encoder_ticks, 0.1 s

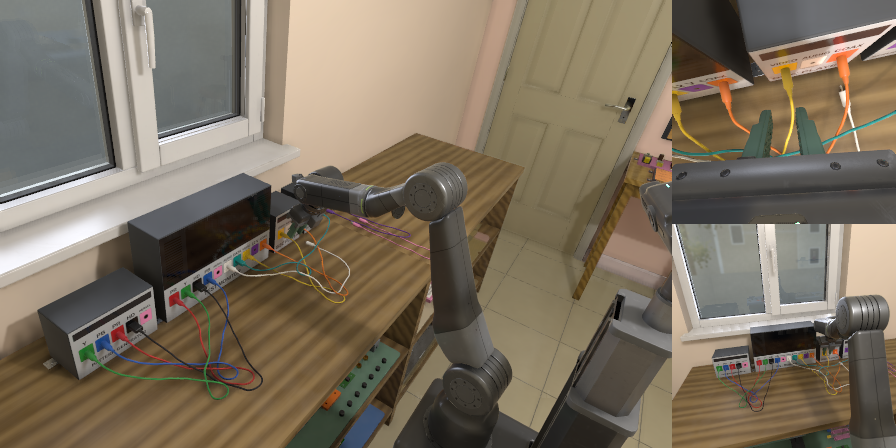R joints 7 35 69 0 51 1, 686 -143 104, 42 -5 -91, -13 -99 0, 24. Torso joints 282. Base. Camera 7 811 851, 42 -74 -52, -83 -55 11
2128,2446,2834,2048,2625,2055,24,282,0,0,2048

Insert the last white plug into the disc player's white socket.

2186,2462,2819,2067,2627,2010,24,282,0,0,2048
